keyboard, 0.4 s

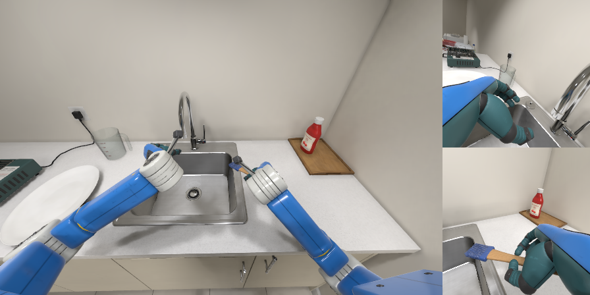R 113 438 390, -34 82 45, 79 -1 62, 4, tips 18 34 106, 18 61 108, 6 45 63. L -188 348 432, 22 54 81, 97 0 -26, 57, tips 15 -11 124, 21 -82 125, 4 -83 125. Base. Head -3 38. Camera 1479, 0 62 79, 100 0 0

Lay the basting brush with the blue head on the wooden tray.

R> d1 x4 L> d1 x1
